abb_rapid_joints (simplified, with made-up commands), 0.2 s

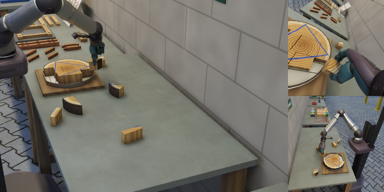R joints 59 59 60 104 -20 32 -67, 516 -16 127, 1 1 -100, 46 89 1, 41, tips 15 18 124, 24 74 125, 6 74 125, -10 42 56, -22 41 51. Torso joints 770. Base. Camera -326 -1856 892, 48 76 -44, 85 -53 1
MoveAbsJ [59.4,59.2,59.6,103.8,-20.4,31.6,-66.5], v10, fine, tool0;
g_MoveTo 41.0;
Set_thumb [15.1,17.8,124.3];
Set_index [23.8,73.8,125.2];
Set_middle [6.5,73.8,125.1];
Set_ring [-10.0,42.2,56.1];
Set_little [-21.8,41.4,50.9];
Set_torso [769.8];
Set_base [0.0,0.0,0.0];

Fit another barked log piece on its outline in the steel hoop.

MoveAbsJ [62.5,62.7,63.8,104.4,-22.6,42.0,-77.1], v150, fine, tool0;
g_MoveTo 26.3;
Set_thumb [17.1,44.6,117.3];
Set_index [22.5,60.6,122.2];
Set_middle [6.0,61.4,121.0];
Set_ring [-10.5,41.7,56.7];
Set_little [-21.4,41.4,50.8];
Set_base [0.0,-0.1,0.0];
